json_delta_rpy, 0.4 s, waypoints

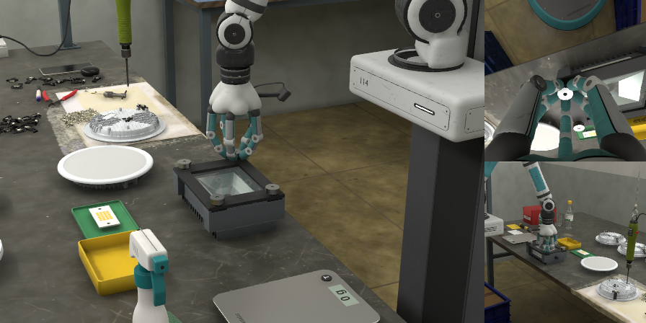R 391 -170 91, 0 0 -100, 97 25 0, 20, tips 0 -18 146, 17 -5 146, 10 15 146, -10 15 147, -18 -5 146. Camera 1080 1187 716, -42 -82 -39, -89 46 0

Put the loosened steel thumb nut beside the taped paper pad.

{"arm": {"position": {"x": -0.9, "y": -0.2, "z": 0.3}, "rotation": {"roll": -0.1, "pitch": 0.5, "yaw": 48.1}, "grip": 0.03, "thumb": {"thumb_x": 0.0, "thumb_y": 8.9, "thumb_z": -4.4}, "index": {"index_x": -13.6, "index_y": 1.9, "index_z": -7.5}, "middle": {"middle_x": -5.9, "middle_y": -10.1, "middle_z": -5.8}, "ring": {"ring_x": 7.1, "ring_y": -11.7, "ring_z": -7.4}, "little": {"little_x": 11.8, "little_y": 2.7, "little_z": -6.0}}}
